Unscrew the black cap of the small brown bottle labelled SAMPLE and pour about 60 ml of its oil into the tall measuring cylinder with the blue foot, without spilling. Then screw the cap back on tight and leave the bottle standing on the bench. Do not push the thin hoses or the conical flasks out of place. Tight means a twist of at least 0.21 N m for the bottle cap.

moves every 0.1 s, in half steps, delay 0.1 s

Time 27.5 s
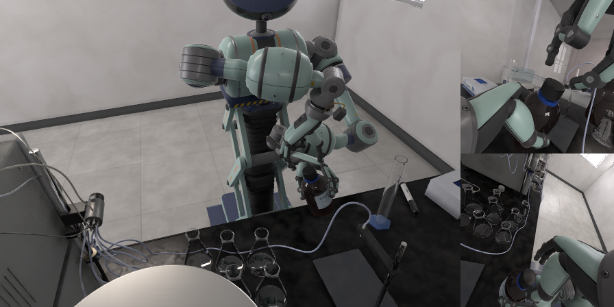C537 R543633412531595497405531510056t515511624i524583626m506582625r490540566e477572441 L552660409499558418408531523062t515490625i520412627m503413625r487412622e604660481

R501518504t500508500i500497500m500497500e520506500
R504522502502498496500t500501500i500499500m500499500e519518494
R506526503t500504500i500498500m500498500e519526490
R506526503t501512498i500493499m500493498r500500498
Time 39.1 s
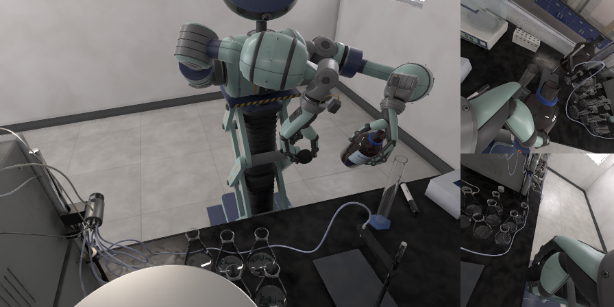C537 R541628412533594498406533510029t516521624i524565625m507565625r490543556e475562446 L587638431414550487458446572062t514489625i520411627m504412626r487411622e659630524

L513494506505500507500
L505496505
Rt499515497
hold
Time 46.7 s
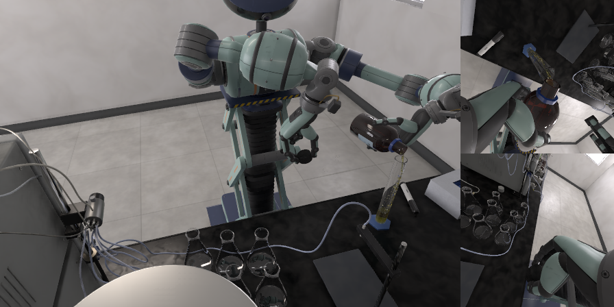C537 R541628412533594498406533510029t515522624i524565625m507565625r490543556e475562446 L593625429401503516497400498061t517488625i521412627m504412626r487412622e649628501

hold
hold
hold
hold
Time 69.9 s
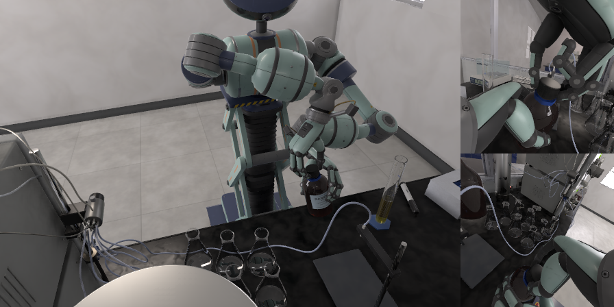C537 R548641412525596492411520459029t514521624i523564625m506565625r490543556e480567444 L552661410469569434424524560061t516489625i521414627m504413626r487413622e621655487

hold
R500500504
R500500504500502500500t503521495i498490497m500491497 L500494504498498500500t502458488i499515499
R500498504500506500500t504532489i498485494m500486494 L498494504496490500500e489498491
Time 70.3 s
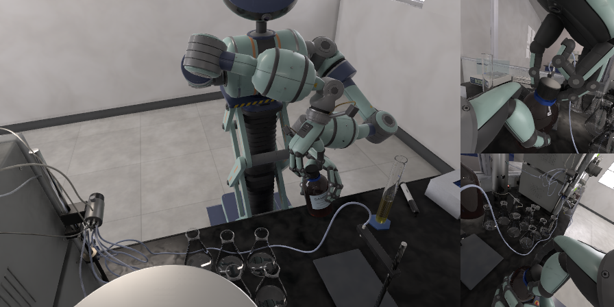C537 R547641412525596492411520460028t515521624i523564625m506565625r490543556e480568444 L552661410470569434424524560061t516489625i521414627m504413626r487413622e621655487

R500500504502510498500t505533489i498484494 L497496506496484500500t502459489i500514499m501521496
R498500504504514499500t505535488i498482493m499484493 L498496504496484501500t502460489
R498500502504514499500 L498496504496484501500t502460490
R500498504502514500500 L497496506496482501500i500513500
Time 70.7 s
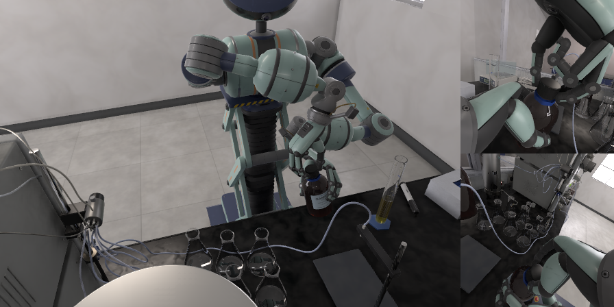C537 R547641412525596493408522468027t514522624i524563624m506565625r490543556e481568444 L552661410476567429418525551061t516490625i521414626m504413626r487413622e617656485

R500500504502514500500 L497496506496482500500t502460490
R500500504502514498500 L498496504496482500500t502461490
R500498504504516499500 L498496504496482501500
R500498504504516499500t510535488m499483493 L498496504494482501500e477500489
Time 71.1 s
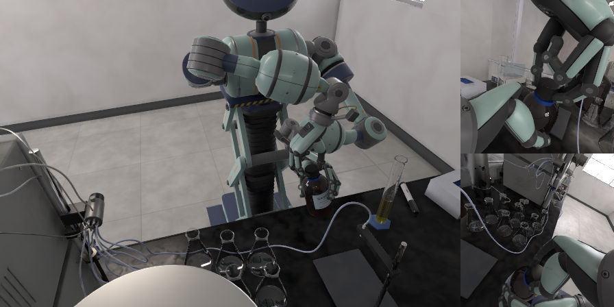C537 R547641412525596492405523477027t511522624i525563624m506565625r490543556e482569444 L552661410485565425412525540061t516490625i521414627m504413626r487413622e611658483

R500500504502514498500 L498496504496484500500
R499500506502510500500 L498494504498488500500
R499498506502508500500 L498494504498492500500e482514502
Rt513535488i496485494m499482492 L500494504498492500500e483518506
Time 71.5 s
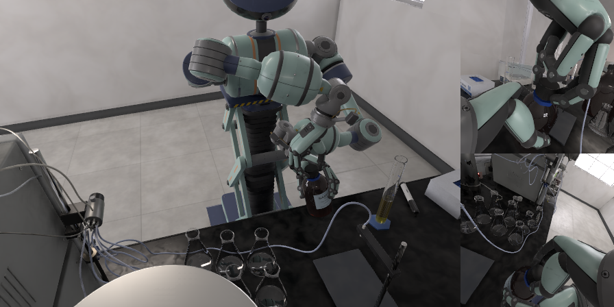C537 R547641412525597492404523486027t510522624i525562624m506566626r490543556e483570443 L552661410492563423408526530061t516490625i521414627m504413626r487413622e606658481

R500500504500506500500 L500496504498492500500e483514504
R500500504502506500500 L498496504498492500500e484512502
R500500504502506498500t514535487 L498496504498492500500e483514504
R498498504498500500500 L500496504500502500500t505461490i499512499r500504500e504496499
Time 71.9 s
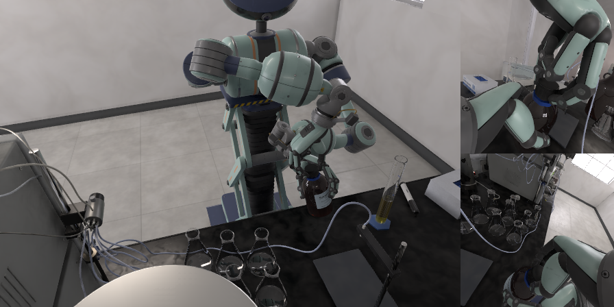C537 R547641412525597492403524490027t510522624i523562624m505566626r490543556e484570443 L552661410496562421407526525061t515490624i521414627m504413626r487412622e603662483

hold
Rt514535487
hold
L500496504500496500500
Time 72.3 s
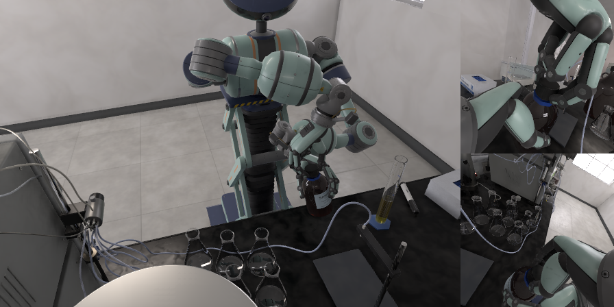C537 R547641412525597491403524489027t512522624i523562624m505565626r490543556e483570443 L552660410494562422407525527061t516490624i520414626m504413626r487412622e604662483

Rt510525493i498489496m500487495
R498496504500498500500t503508499i500497499m500496499
R497494506500496500500t499500500i500501500m500501500
R497492506498494500500t499500500
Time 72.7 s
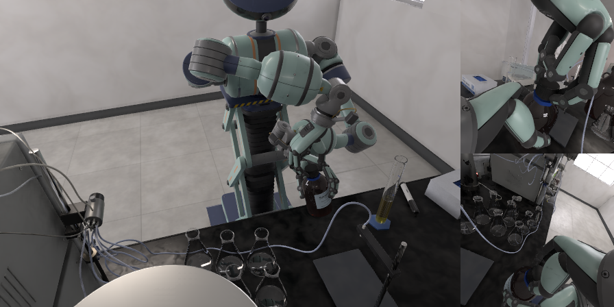C537 R547641412525597492404523487029t512521624i523563624m506566626r490543556e483570443 L552660410495562422407525526061t517490624i520414626m504413626r487413622e604662483

R496490503498494502500t500500499i500501500m500501500
R494482503498492502500i500501500m500501500
R491470505498488500500t501499499i500503500m500504500
R483454508496480501500t502498500i500508501m500508500r500499503
